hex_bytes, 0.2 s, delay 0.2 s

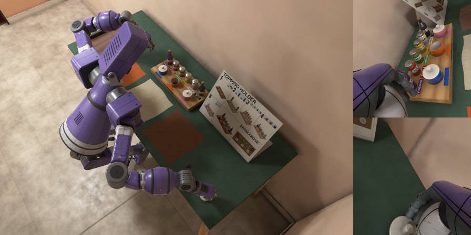R 127 1333 374, 0 100 0, 98 0 -18, 27, tips 15 27 124, 24 70 125, 6 69 125, -10 41 65. L -210 1219 1260, 1 100 0, -96 1 27, 52, tips 15 -13 124, 24 -80 125, 6 -80 126, -10 -40 66. Base. Camera 1367, -1 85 52, 100 1 0

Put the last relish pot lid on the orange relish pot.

7FD807810800800800B38800800800800800800800800800800800800800800800800800800748800800800800800800800800800800800800800800800
